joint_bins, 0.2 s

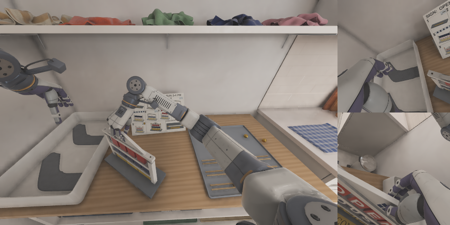R joints 72 14 -51 81 97 -95 -69, 530 27 280, 17 15 -98, -62 78 1, 7, tips 15 35 125, 24 58 125, 6 57 126, -10 43 56, -22 42 51. L joints 94 43 -62 99 67 -98 49, 592 200 411, 0 0 -100, -100 0 0, 96, tips 15 12 123, 21 -106 124, 4 -106 125, -13 -107 122, -28 -104 102. Torso joints 766. Base. Head -22 35. Camera 132 -32 645, 76 -30 -57, -37 -93 0

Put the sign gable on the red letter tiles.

125 128 127 129 126 130 127 0 128 128 128 128 128 128 128 128 128 128 128 128 128 128 128 128 128 128 128 128 128 128 255 128 128 128 128 128 128 128 128 128 128 128 128 128 128 128 128 128 128 128 128 128
